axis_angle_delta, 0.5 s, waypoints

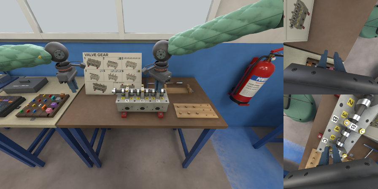R 636 -88 164, 0 0 -100, 78 63 0, 12. L 657 389 151, 0 -1 -100, -100 -9 0, 21. Base. Head 0 39. Camera 146 3 532, 77 0 -64, 0 -100 0

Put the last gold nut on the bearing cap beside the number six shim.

right position: 0.5 0.0 -0.1; rotation: 0.00 0.00 -1.00 53.0; gripper: 0.0
left position: 0.0 0.0 0.1
base: 0.0 0.0 0.0
